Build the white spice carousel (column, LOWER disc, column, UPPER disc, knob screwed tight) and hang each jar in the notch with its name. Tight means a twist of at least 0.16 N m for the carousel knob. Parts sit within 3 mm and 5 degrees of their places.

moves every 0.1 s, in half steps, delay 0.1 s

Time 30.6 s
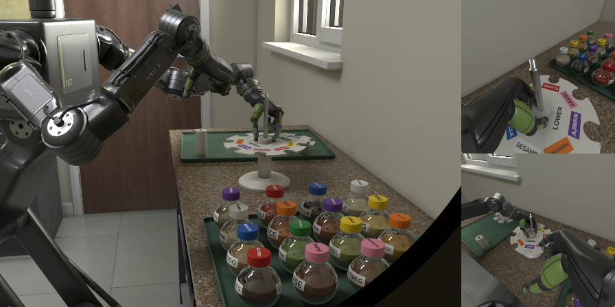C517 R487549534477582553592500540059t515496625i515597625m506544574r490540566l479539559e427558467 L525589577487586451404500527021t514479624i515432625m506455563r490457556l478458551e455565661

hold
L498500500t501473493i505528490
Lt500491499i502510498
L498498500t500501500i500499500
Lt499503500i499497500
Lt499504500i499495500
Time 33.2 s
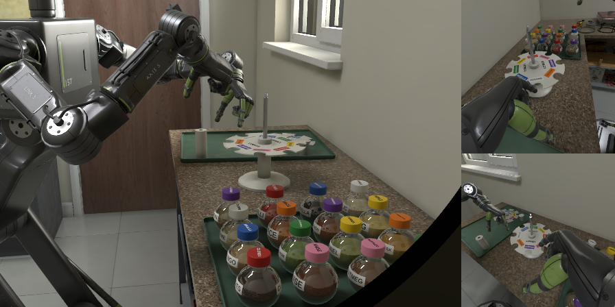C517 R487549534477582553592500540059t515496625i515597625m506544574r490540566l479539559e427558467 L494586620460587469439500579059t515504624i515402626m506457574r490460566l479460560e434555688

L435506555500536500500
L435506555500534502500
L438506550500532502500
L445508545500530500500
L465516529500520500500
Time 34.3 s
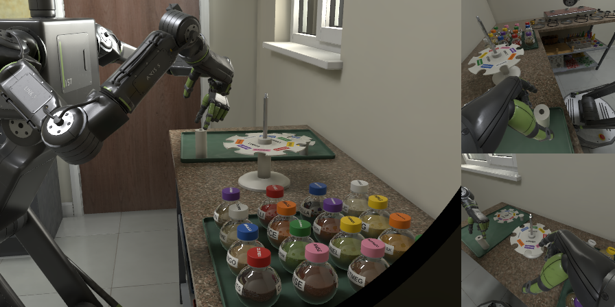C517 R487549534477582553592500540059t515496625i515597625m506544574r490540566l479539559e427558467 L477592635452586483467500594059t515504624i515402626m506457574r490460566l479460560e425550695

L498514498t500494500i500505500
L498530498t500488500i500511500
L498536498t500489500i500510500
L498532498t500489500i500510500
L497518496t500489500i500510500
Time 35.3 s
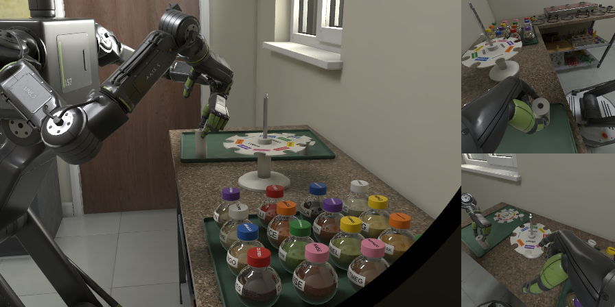C517 R487549534477582553592500540059t515496625i515597625m506544574r490540566l479539559e427558467 L477600635453586483467500594020t515478625i515431626m507457574r490460566l479460560e425553694

Lt501494498i501508497r500500499l500500499
Lt501487496i502515495m500500497r500500497l500500497
L498494498t502481494i503522493
L498480498500496500500i503520494m500500497r500500497l501500497
L499462496500490500500t502479495i503521494m500500497r500500497
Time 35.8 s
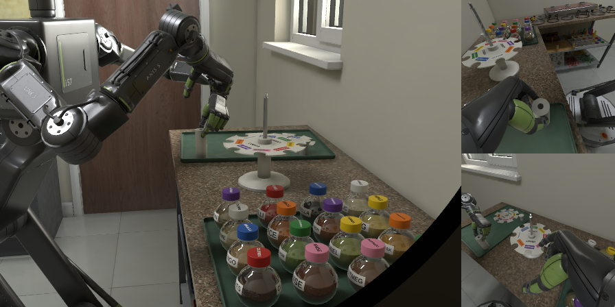C517 R487549534477582553592500540059t515496625i515597625m506544574r490540566l479539559e427558467 L477599635453586483466500594018t515477624i515433625m507456571r490460563l479460556e425552694

L504438491500484500500m500500497l501499498
L511420484500480500500m500500497r500500497l500500498
L523416469500476500500
L533420457500476500500m500500497r500499497l500500498
L537424448498476500500
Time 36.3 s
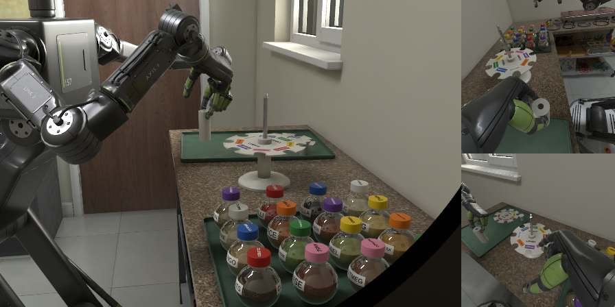C517 R487549534477582553592500540059t515496625i515597625m506544574r490540566l479539559e427558467 L483580629457586475449500586018t515478624i515433626m507456567r490460559l479460553e426547695

L541428446498476500500m500500497r500499498l500499498e537502481
L541428446500474498500e543498478
L539428448500474498500
L539428448500476500500m500499499r500499499l500499499
L539428446500476500500
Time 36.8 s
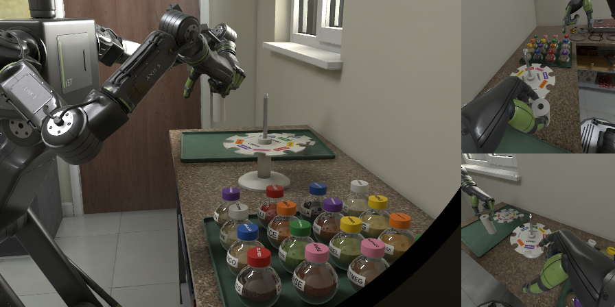C517 R487549535477582553592500540059t515496625i515597625m506544574r490540566l479539559e427558467 L495560615464586465430500572018t515478624i515433626m507456564r490459557l478459551e438547689

L541428446500476500500
L541428448500476500500r500498499
L541426448498476498500
L539428446498476498500
L539430444500474500500
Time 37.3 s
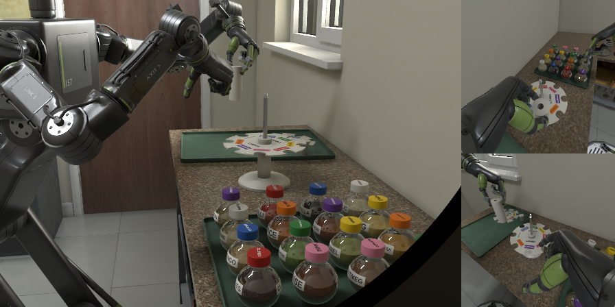C517 R487549534477582553592500540059t515496625i515597625m506544574r490540566l479539559e427558467 L507541600472586457416500554019t515478624i515433626m507455563r490457556l478458551e453543676

L543436443500474500500
L548444438500474498500
L549456434500474498500
L549476434500476500500
L544496441500480500500
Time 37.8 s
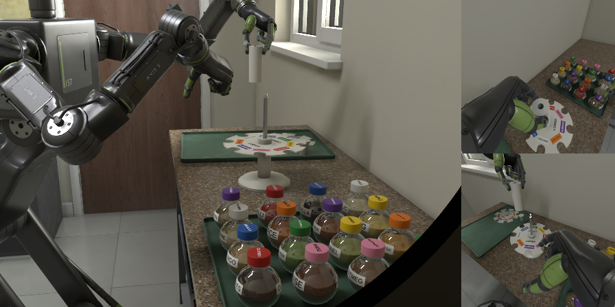C517 R487549534477582553592500540059t515496625i515597625m506544574r490540566l479539559e427558467 L521528583483586453406499533019t515478624i515433626m507455563r490457556l478458551e466534660

L528514462500488498500
L509522484500494498500
L500516498
hold
hold
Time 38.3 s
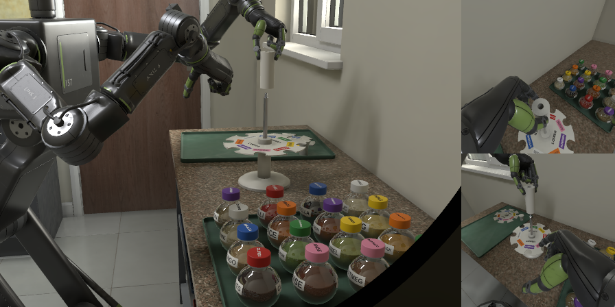C517 R487549534477582553592500540059t515496625i515597625m506544574r490540566l479539559e427558467 L526532578486586452404500527019t515478624i515433626m507455563r490457556l478458551e468535656

hold
L498498498
L496502499
L494506499
L494506499
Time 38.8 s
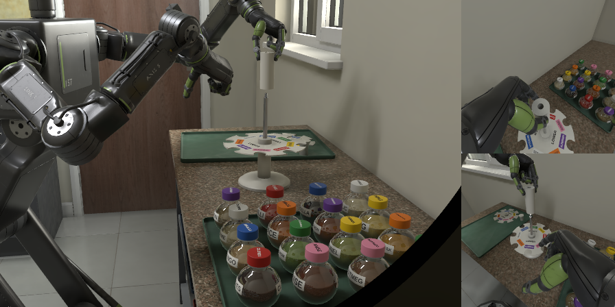C517 R487549534477582553592500540059t515496625i515597625m506544574r490540566l479539559e427558467 L525533577486586452404500527019t515478624i515433626m507455563r490457556l478458551e467535656

L496506499
L496508499
L496508499
L496508501e499498504
L496508501
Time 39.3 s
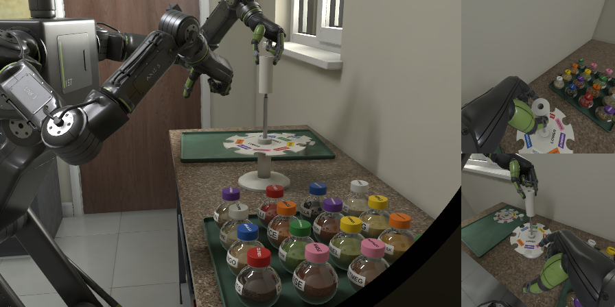C517 R487549534477582553592500540059t515496625i515597625m506544574r490540566l479539559e427558467 L525536577486586452404499527019t515478624i515433626m507455563r490457556l478458551e467537657

L498506500t501479494
L498508500
L498508500
L496508501
L496506499
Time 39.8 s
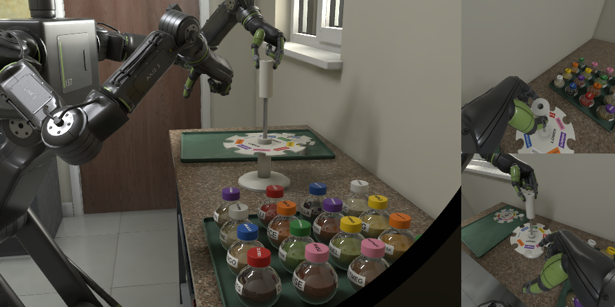C517 R487549534477582553592500540059t515496625i515597625m506544574r490540566l479539559e427558467 L525539577486586452404500527018t514477624i515433626m507455563r490457556l478458551e466538658

L498506498
hold
hold
hold
L496512501
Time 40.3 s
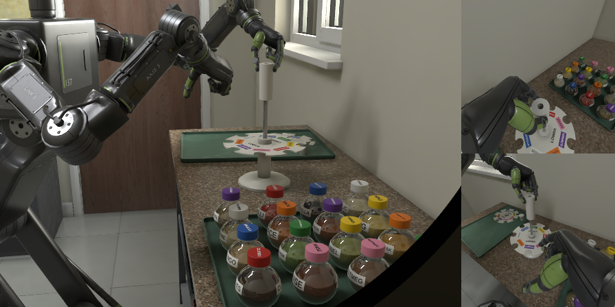C517 R487549534477582553592500540059t515496625i515597625m506544574r490540566l479539559e427558467 L525540577486586452404500527018t514477624i515433626m507455563r490457556l478458551e466539658

L496530503
L499548504
L498556502
L498562502
L498564502
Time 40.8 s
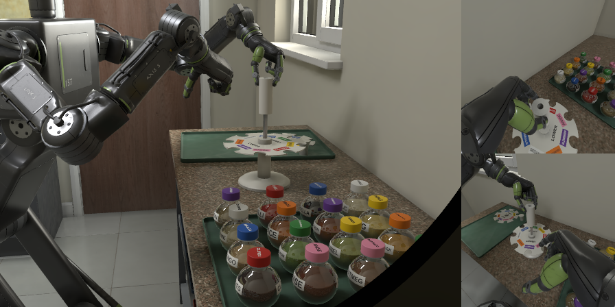C517 R487549534477582553592500540059t515496625i515597625m506544574r490540566l479539559e427558467 L525555577486586451404500527018t514477624i515433626m507455563r490457556l478458551e463546661

L496564501
L496560501
L496544501
L496524501
L498508500
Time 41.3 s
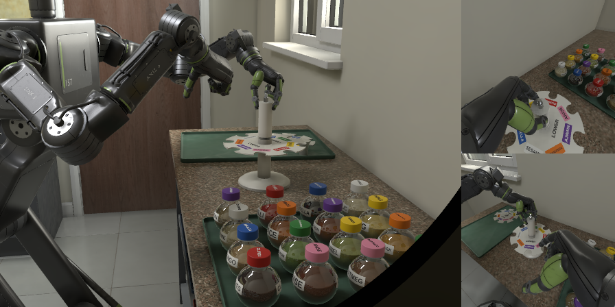C517 R487549534477582553592500540059t515496625i515597625m506544574r490540566l479539559e427558467 L525567577486586451404500527018t514477624i515432626m507455563r490457556l478458551e460553662

L498502500
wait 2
Lt502485496i503517495
Lt501495499i501506499
L498496500t500501500i500499500
Lt500503500i500497500
Lt500504500i500495500
Lt500516500i500482499m500501505r500502504l501502504
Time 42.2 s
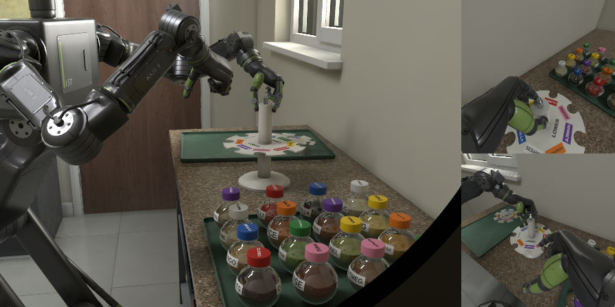C517 R487549534477582553592500540059t515496625i515597625m506544574r490540566l479539559e427558467 L525567577486586451404500527022t514480624i515430626m507455563r490457556l478458551e460553662

Lt501526500i500473499m500500506l500501503
Lt501519500m500500506r500502507l501502506
Lm499500506l500501503
Li501498500l500500503
L496496503m500500503r500500502l500500502
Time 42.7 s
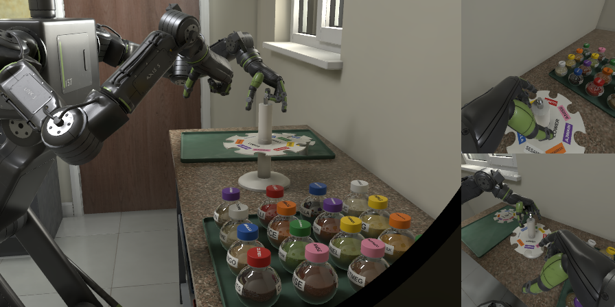C517 R487549534477582553592500540059t515496625i515597625m506544574r490540566l479539559e427558467 L525567577486586451404500527059t515503624i515402625m506456572r490460563l478461557e460553662

L501488514r500500502
L506480531r500500502
L512474557500498500500l501500501
L518476576500494500500
L520496586500486500500e477488541
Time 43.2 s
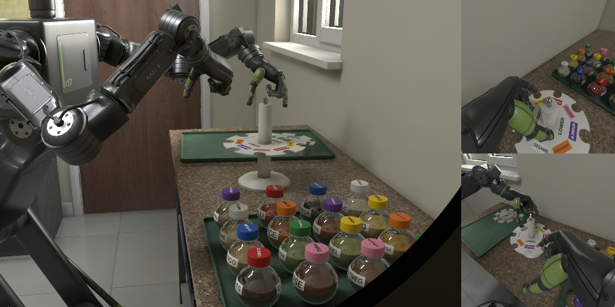C517 R487549534477582553592500540059t515496625i515597625m506544574r490540566l479539559e427558467 L527563587487586451403500525060t515504624i515402625m507456574r490460566l479461559e458550668

L519520590500480500500e468496547
L517534591500478500500
L516538589502476500500
L516540587502476500500
L515542585500476500500
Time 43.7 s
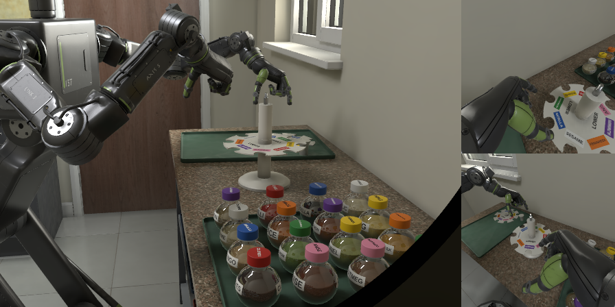C517 R487549534477582553592500540059t515496625i515597625m506544574r490540566l479539559e427558467 L533571611496587450400499506060t515504624i515402625m507456574r490460566l479461559e448550680

L516542587500474500500
L516540587502474498500
L515540585502476498500
L516540587500476500500
L516540587500476500500
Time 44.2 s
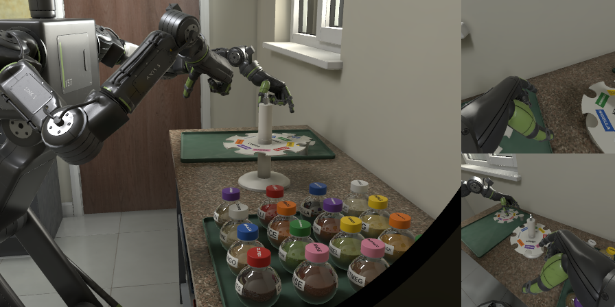C517 R487549534477582553592500540059t515496625i515597625m506544574r490540566l479539559e427558467 L539584638510586451402500480060t515504624i515402625m507456574r490460566l479461559e439551686

L515540585500476500500
L515540585502474500500e491500506
L515538585502474500500e494500503
L515540585500476500500
L515540585500476500500
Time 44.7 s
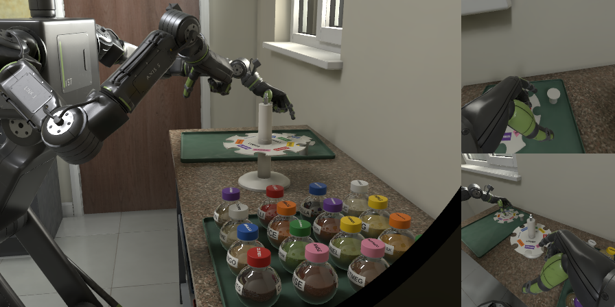C517 R487549534477582553592500540059t515496625i515597625m506544574r490540566l479539559e427558467 L545596662520586454409499458060t515504624i515402625m507456574r490460566l479461559e436552688

L517538584502476500500
L517540582502476500500
L514538579502476498500
L513536571502478498500
L506534546500486500500
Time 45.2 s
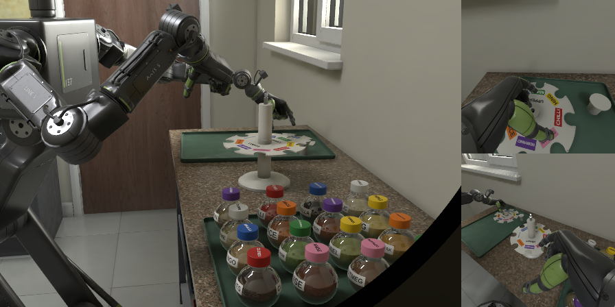C517 R487549534477582553592500540059t515496625i515597625m506544574r490540566l479539559e427558467 L550607683529587459420499441060t515504624i515402625m507456574r490460566l479461559e439556684

L502528520500492500500
L499514506
L498502498
hold
hold
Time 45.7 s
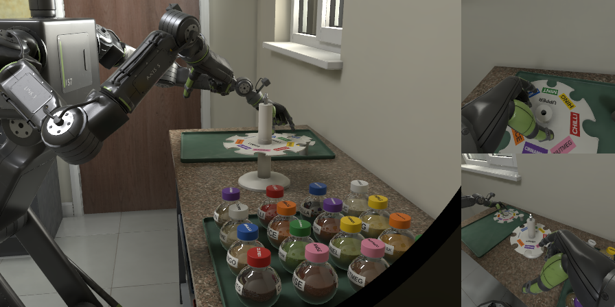C517 R487549534477582553592500540059t515496625i515597625m506544574r490540566l479539559e427558467 L551612688531586461423499436060t515504624i515402625m507456574r490460566l479461559e441558682

hold
hold
hold
L497494496
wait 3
L497510494t500487500i499512500
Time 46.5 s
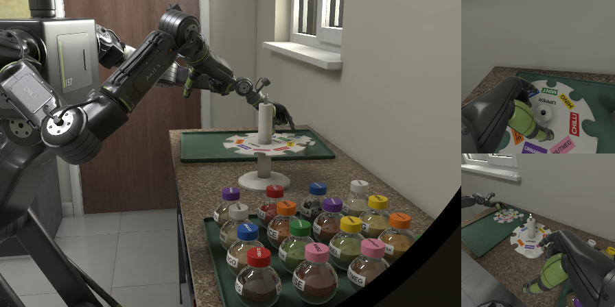C517 R487549534477582553592500540059t515496625i515597625m506544574r490540566l479539559e427558467 L551612687531587461423499436060t515504624i515402625m507456574r490460566l479461559e441558682

L497522492
L497526492t500488500i500511500
L497520494t500489500i500511500
L497510496t500489500i500512500
L498500498t500490500i500512500
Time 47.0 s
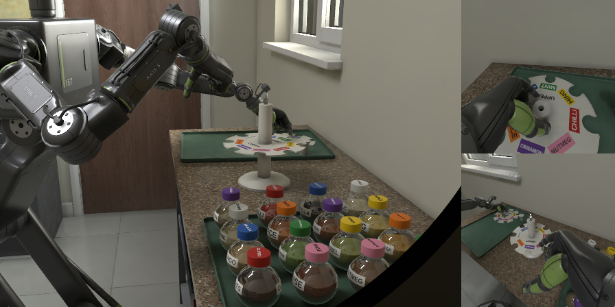C517 R487549534477582553592500540059t515496625i515597625m506544574r490540566l479539559e427558467 L550618686531587461423499436033t515486624i515420626m507456574r490460566l479461559e441560680

Lt500491500i500513500
Lt500491500i500511500
Lt501500500i500502500
Lt502488497i503514496m500500499r500500499l500500499
Lt503475492i505526490m500500497r500500497l500500497
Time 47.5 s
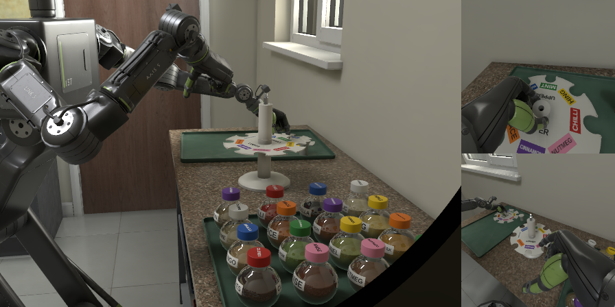C517 R487549534477582553592500540059t515496625i515597625m506544574r490540566l479539559e427558467 L550618686531587461423499436021t515479625i515431626m507456574r490460566l479461559e441560680

Lt504465487i506534485
L498492498i504532486m500500497r500500497l501500497
L498476498500504500500t503464487i505533486m500500497r500500497
L497454496500508500500t503465487m500500497l500499498
L495430485502514500500m500500497r499500497l500500498
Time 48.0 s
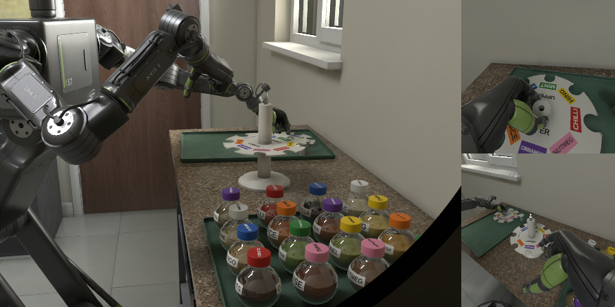C517 R487549535477582553592500540059t515496625i515597625m506544574r490540566l479539559e427558467 L551614686530587460421499439019t515478624i515432625m507456568r491460561l479460555e441559681

L490414469500518500500e489464526
L485410450500520500500m500500497r500499497l500499498
L482416432500520500500
L482424422500520500500m500500497r500499498l500499498
L482426422498520500500
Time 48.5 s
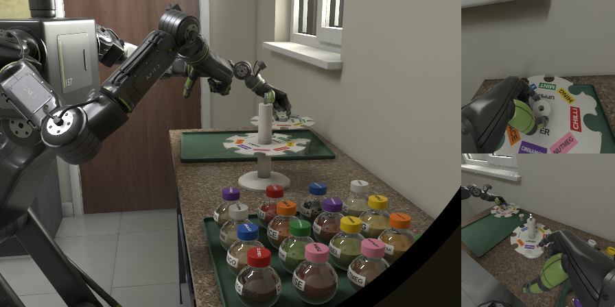C517 R487549534477582553592500540059t515496625i515597625m506544574r490540566l479539559e427558466 L547592672523587456411500454019t515478624i515432625m507456564r490459557l479459552e437550688

L482426422498520500500
L480426422500522500500m500499499r500499499l500499500
L480426422500522500500
L482428422498520500500
L481428420498520500500
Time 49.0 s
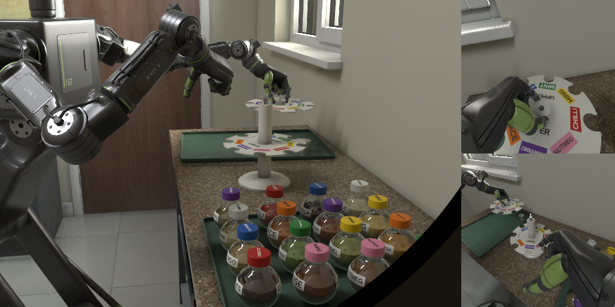C517 R487549534477582553592500540059t515496625i515597625m506544574r490540566l479539559e427558467 L542573651513587452404499472019t515478624i515432625m507455563r490458556l478458551e439547688

L481428420500520500500
L482426422500520500500e531484480
L481428420498520500500e533482478
L479432416498520500500
L478440413500520500500
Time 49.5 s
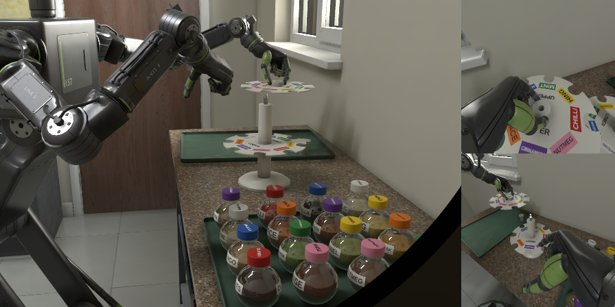C517 R487549534477582553592500540059t515496625i515597625m506544574r490540566l479539559e427558467 L537554629504586450400499491019t515478624i515432625m507455563r490458556l478458551e447543683

L477450409500522500500
L476462403500522500500
L475476399500520500500
L475486397498520498500
L475492397498520498500
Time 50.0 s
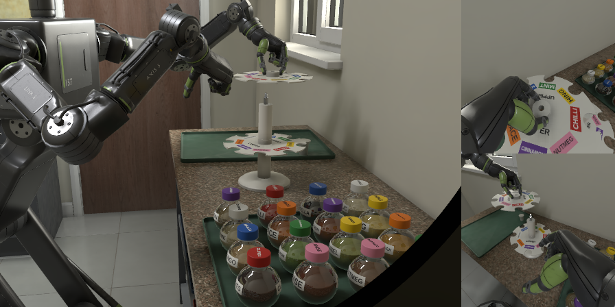C517 R487549534477582553592500540059t515496625i515597625m506544574r490540566l479539559e427558467 L531546602494586450401500511019t515478624i515432625m507455563r490458556l478458551e457542672

L473496397500520500500
L474498401500520500500e531498450
L478500411500518500500
L485512442500510500500
L491522475498504500500
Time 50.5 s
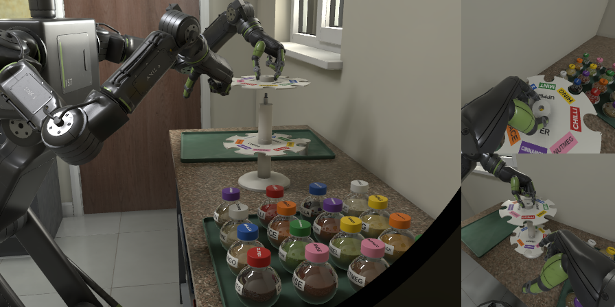C517 R487549534477582553592500540059t515496625i515597625m506544574r490540566l479539559e427558467 L525547578486587452404499527019t515478624i515432625m507455563r490458556l478458551e465543660

L495516495
hold
hold
hold
hold
hold
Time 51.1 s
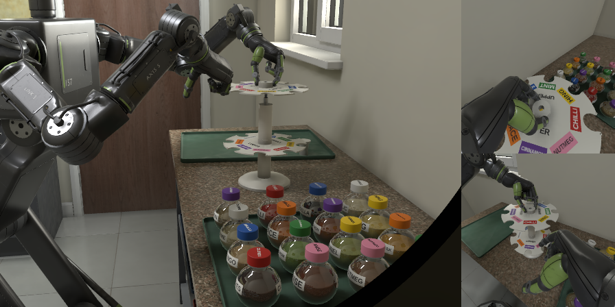C517 R487549534477582553592500540059t515496625i515597625m506544574r490540566l479539559e427558467 L525550577486586451404499527019t515478624i515432625m507455563r490458556l478458551e464544660

L498498502
hold
hold
hold
L498500500
L498504502
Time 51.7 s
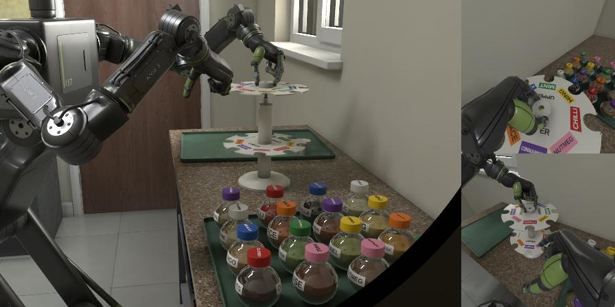C517 R487549534477582553592500540059t515496625i515597625m506544574r490540566l479539559e427558467 L525550577486586451404500527019t515478624i515432625m507455563r490458556l478458551e464545660

L496508503
L496508503
L498508502
L498508500
L498508500
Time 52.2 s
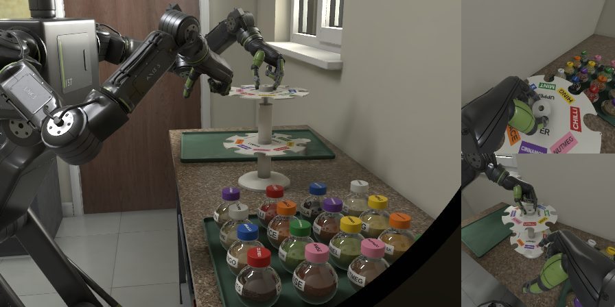C517 R487549534477582553592500540059t515496625i515597625m506544574r490540566l479539559e427558467 L525553578486586451404499527019t515478624i515432625m507455563r490458556l478458551e463546661

L496508501
L496508501
L498508498502500500500
L498508500
L498508500
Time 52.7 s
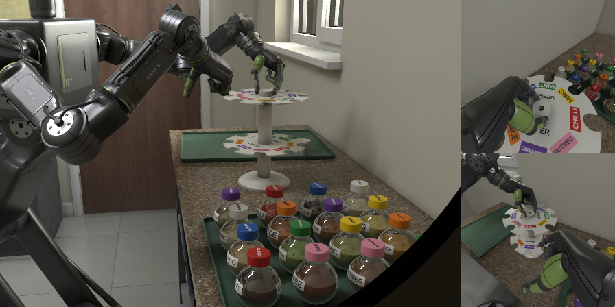C517 R487549534477582553592500540059t515496625i515597625m506544574r490540566l479539559e427558467 L525556578486586452404500527019t515478624i515432625m507455563r490458556l478458551e463547661

L496506501
L496502501
hold
hold
hold
L498504500
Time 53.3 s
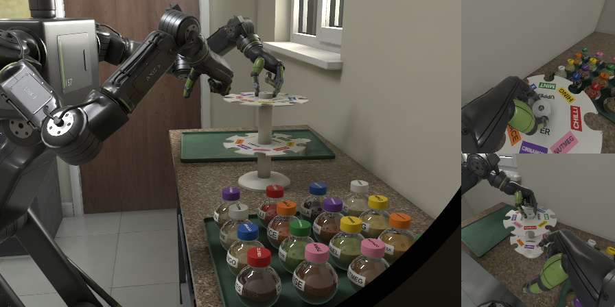C517 R487549534477582553592500540059t515496625i515597625m506544574r490540566l479539559e427558467 L525557578486587452404499527019t515478624i515432625m507455563r490458556l478458551e462548661

L498510500
L498512500
L496512503
hold
L498500500
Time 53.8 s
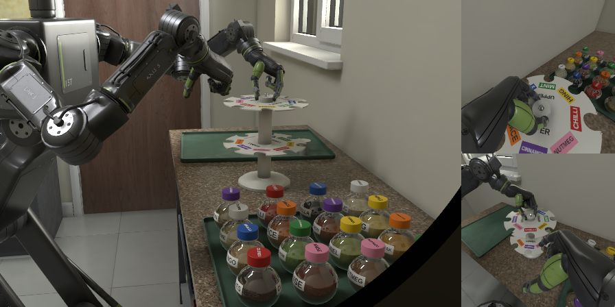C517 R487549534477582553592500540059t515496625i515597625m506544574r490540566l479539559e427558467 L525561578486587452404499527019t515477624i515432625m507455563r490458556l478458551e462550662

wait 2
Lt501473492i504526491r500499500
Lt500491498i501509498
Lt500501500i500499500r500501500
Lt500503500i500497500r500501500
Lt500504500i500496500
Lt500515500i500484500m500501505r500500503l501502502
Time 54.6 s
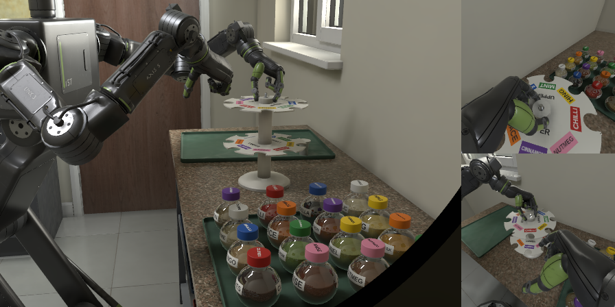C517 R487549534477582553592500540059t515496625i515597625m506544574r490540566l479539559e427558467 L525561578486587452404499527024t515481624i515429625m507455563r490458556l478458551e462550662

Lt500524500i500473500m500502507r500501504l500501502
Lt500521500i500477500m500502507r500501507l500502505
Lm499500506l500500504
Lm499500504r499500504l500500502
L498496502m500499503l500500502
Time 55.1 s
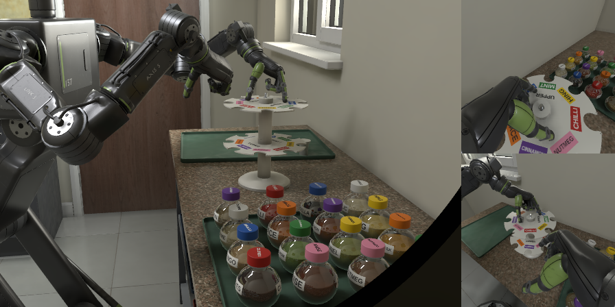C517 R487549534477582553592500540059t515496625i515597625m506544574r490540566l479539559e427558467 L525561578486587452404499527062t515506624i515401626m506457572r490460564l478460556e462550662

L501488516r500500502
L506478531m500500501
L516468552502498500500l501500501
L525464569504496499500
L535472579508490501500l500500501
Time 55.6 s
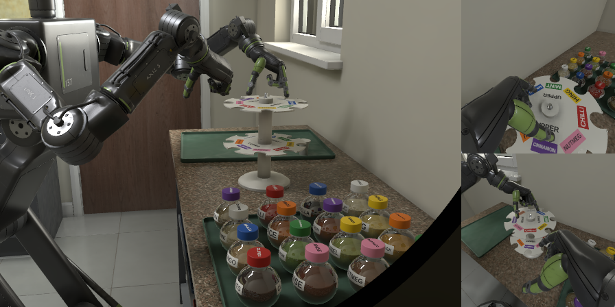C517 R487549534477582553592500540059t515496625i515597625m506544574r490540566l479539559e427558467 L528556587487587453403499526063t515506624i515401626m506457574r490459566l479460558e461546665

L544482583512486500500
L548492583514484499500l500501501
L549500580516482501500e503474504
L546518575518480501500
L544532573520478498500
